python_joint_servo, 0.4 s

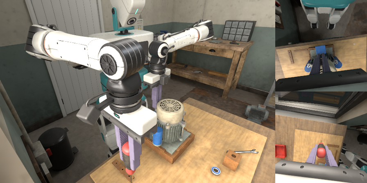R joints 120 31 -124 58 -60 90 99, 583 -299 260, 0 0 -100, -98 -18 0, 29. L joints 109 11 -98 103 108 -82 100, 361 -18 190, 0 0 -100, -18 98 0, 8. Torso joints 390. Base. Camera 808 -420 597, -73 49 -49, 57 82 -2
right.servo_j([2.086, 0.533, -2.156, 1.010, -1.040, 1.566, 1.736])
right.gripper.move(0.029)
left.servo_j([1.911, 0.188, -1.708, 1.802, 1.882, -1.431, 1.754])
left.gripper.move(0.008)
torso.move(0.390)
base.move(0.000, 0.000, 0.000)

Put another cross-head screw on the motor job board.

right.servo_j([2.087, 0.532, -2.156, 1.009, -1.040, 1.568, 1.736])
right.gripper.move(0.000)
left.servo_j([1.963, 0.239, -1.663, 1.870, 1.936, -1.466, 1.779])
left.gripper.move(0.000)
